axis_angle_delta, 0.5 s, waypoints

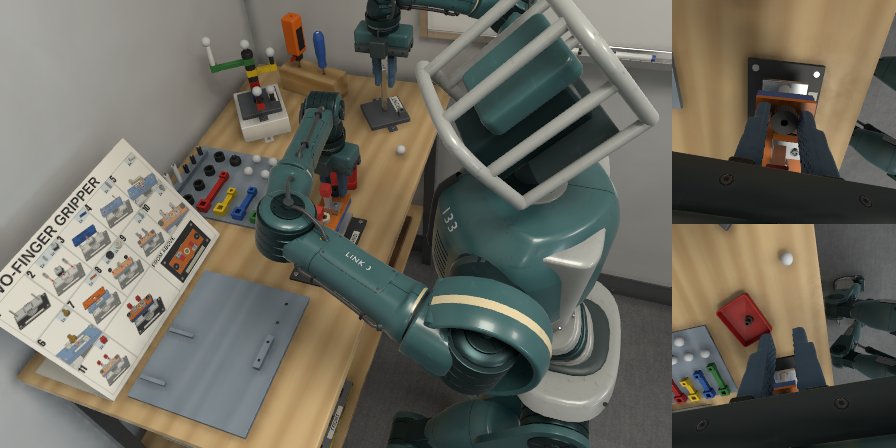R 353 -363 257, 1 0 -100, -100 0 -1, 18. L 403 -149 124, 1 0 -100, -99 12 -1, 27. Base. Camera 37 580 931, 30 -59 -75, -93 -35 -10

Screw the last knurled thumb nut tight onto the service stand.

right position: 0.0 0.0 0.0
left position: -0.2 1.3 0.1; rotation: 0.06 -0.01 1.00 2.2; gripper: 2.7
